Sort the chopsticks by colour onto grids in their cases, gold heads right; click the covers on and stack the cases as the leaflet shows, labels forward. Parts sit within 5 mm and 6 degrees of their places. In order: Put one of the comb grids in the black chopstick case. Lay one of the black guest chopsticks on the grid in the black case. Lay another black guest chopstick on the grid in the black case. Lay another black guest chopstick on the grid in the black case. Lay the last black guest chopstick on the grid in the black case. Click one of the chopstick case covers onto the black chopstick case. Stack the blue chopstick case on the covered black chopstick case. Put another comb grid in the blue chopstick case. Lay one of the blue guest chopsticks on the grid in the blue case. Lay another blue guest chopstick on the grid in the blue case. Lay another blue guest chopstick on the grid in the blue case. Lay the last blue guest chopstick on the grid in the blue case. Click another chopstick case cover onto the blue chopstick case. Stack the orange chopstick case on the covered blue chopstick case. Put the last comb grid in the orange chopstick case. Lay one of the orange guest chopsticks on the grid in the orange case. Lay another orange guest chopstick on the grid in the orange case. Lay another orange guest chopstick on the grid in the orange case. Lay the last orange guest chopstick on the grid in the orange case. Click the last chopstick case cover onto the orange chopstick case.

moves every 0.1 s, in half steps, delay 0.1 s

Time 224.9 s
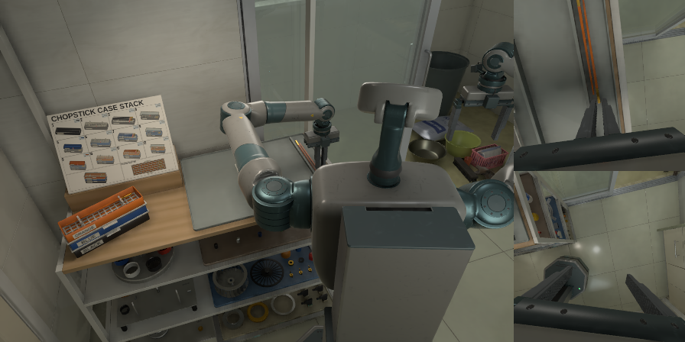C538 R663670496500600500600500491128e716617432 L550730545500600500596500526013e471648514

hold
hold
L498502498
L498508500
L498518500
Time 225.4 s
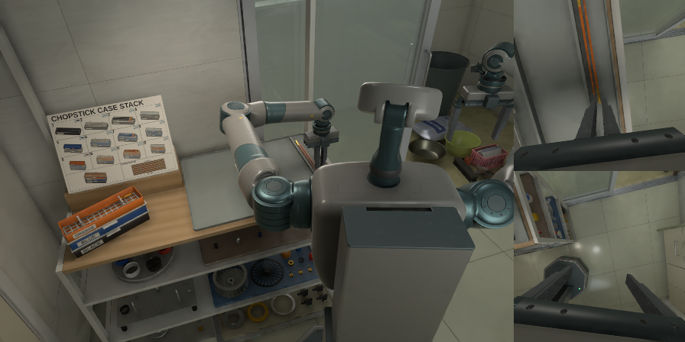C538 R663670496500600500600500491128e716617432 L549730545500600500596500526013e471649514

L498528500
L498526498
L498520498
L498510498
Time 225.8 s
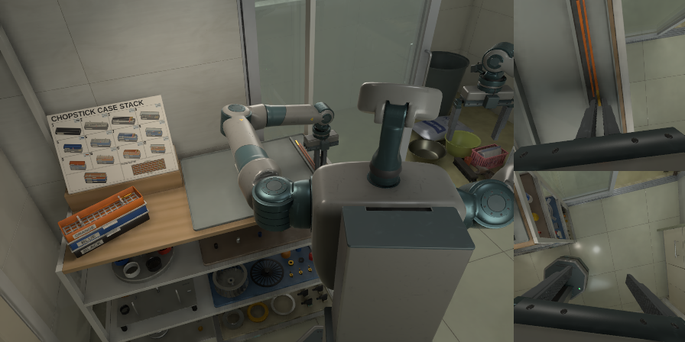C538 R663670496500600500600500491128e716617432 L549734545500600500597500526013e471651514

hold
hold
L498498498502500500487
hold
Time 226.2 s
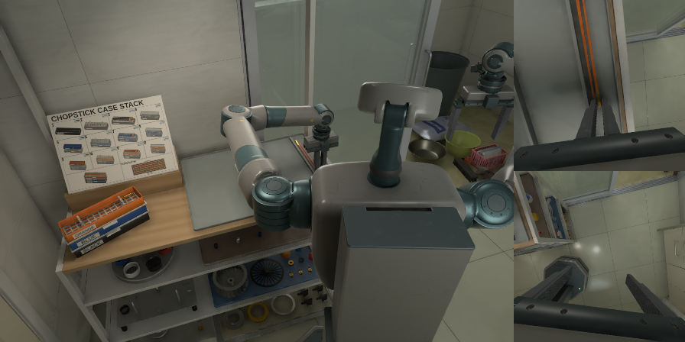C538 R663670496500600500600500491128e716617432 L549735545500600500596500526011e471652514

L498498498
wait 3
L498492498
L496480498
L492452495500498500500
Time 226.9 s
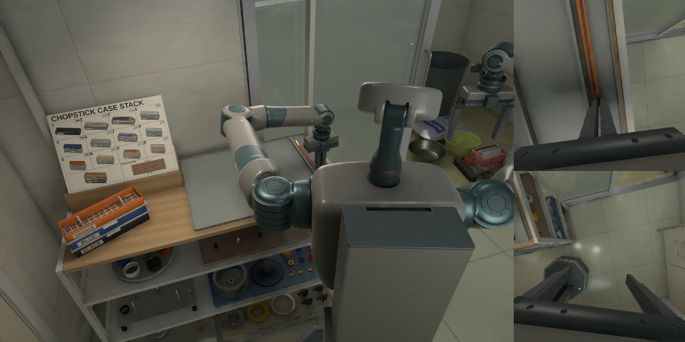C538 R663670496500600500600500491128e716617432 L550735545500600501597500526006e471651514

L481420490500494500500
L454382478500484500500
L423358464498474500500e422418468
L384356450498462500500e390418449
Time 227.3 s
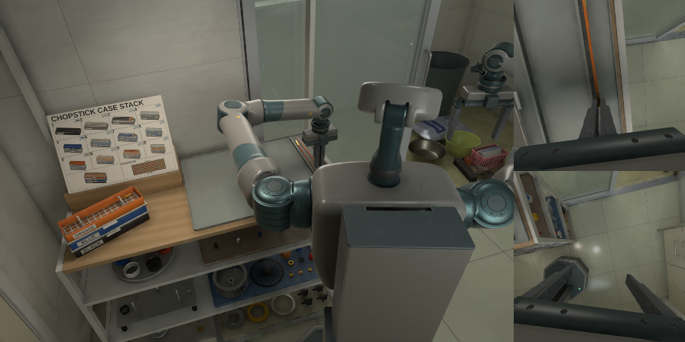C538 R663670496500600500600500491128e716617432 L544718542500600501594500533006e464642511

L356370440498454500500e369428431
L339404437498448502500e358452418
L331440438498446502500e357476408
L328470442498444502500e358496398
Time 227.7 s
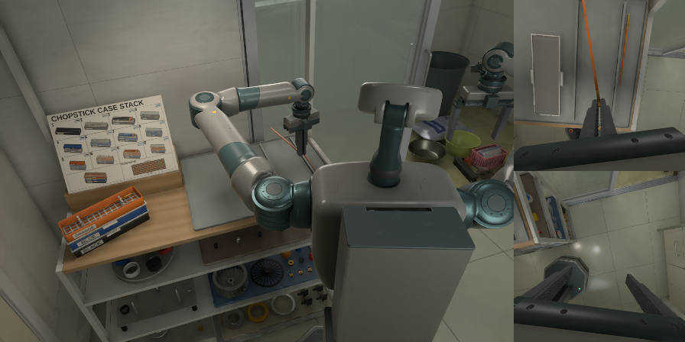C538 R663670496500600500600500491128e716617432 L523701534500600501584499555006e441632498

L326488444498444502500e365510391
L326496448498444500500e371516381
L324498449498444500500
L323500453498444500500
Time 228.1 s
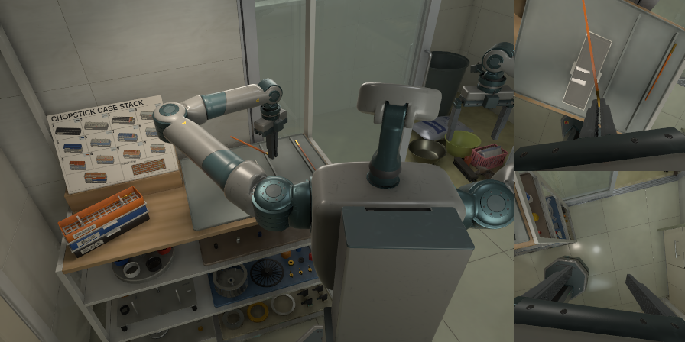C538 R663670496500600500600500491128e716617432 L491699524500600501559499581006e418634478

L323500455498444502500
L323500457498444502500
L323498459500444502500
L323498461500444502500
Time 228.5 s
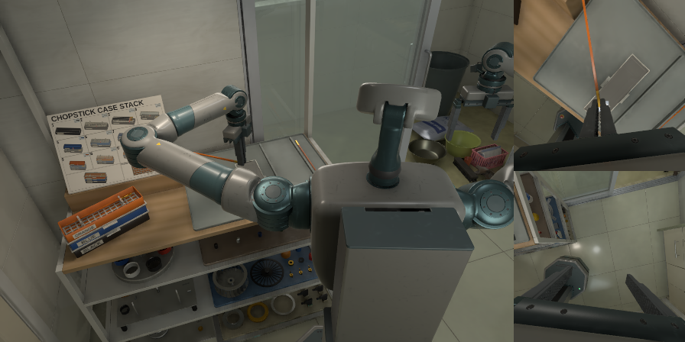C538 R663670496500600500600500491128e716617432 L465699518501600500535500594006e403640455

L322500463500446502500
L322500463500446502500
L322500463500444502500
L322498465500444502500
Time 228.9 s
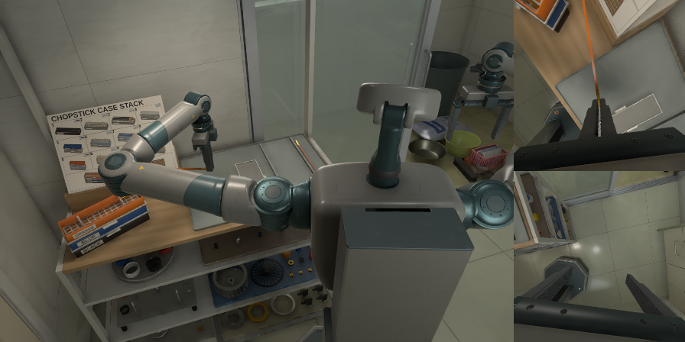C538 R662670496500600500600500491128e716617432 L436699512501600500504500600006e396647435

L322498465500444502500
L322498463498444504500
L322500463498444504500
Re500500502 L325500461500446504500e495518457
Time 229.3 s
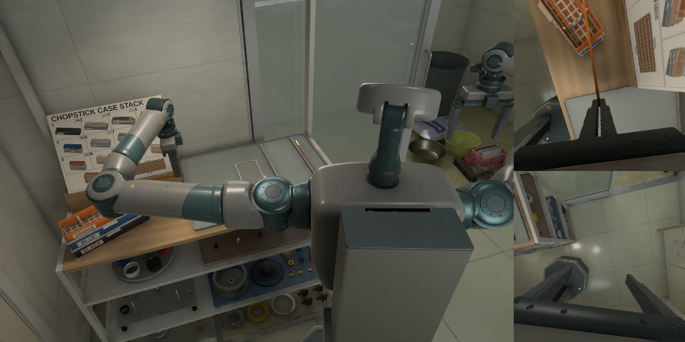C538 R662670496500600500600500491128e716617432 L407699506501600500472500596006e393650423

L329502462500448502500
L345514463500452502500
L368528467500458504500
L408534474500470504500
